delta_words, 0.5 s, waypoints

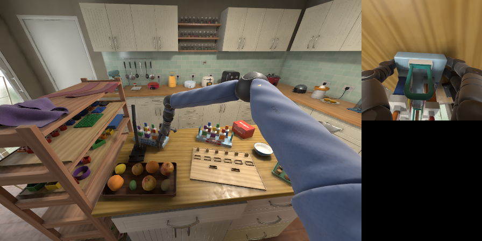R -140 612 745, -24 97 9, -35 0 -94, 113, tips 0 -71 177, 15 64 178, -15 64 178. Base. Head -5 30. Camera 641, 0 50 87, 100 0 0

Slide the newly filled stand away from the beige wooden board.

R left 6 away 2 tipaway 0 close 15t500516501i500487500m500487500 B500500500 E501500
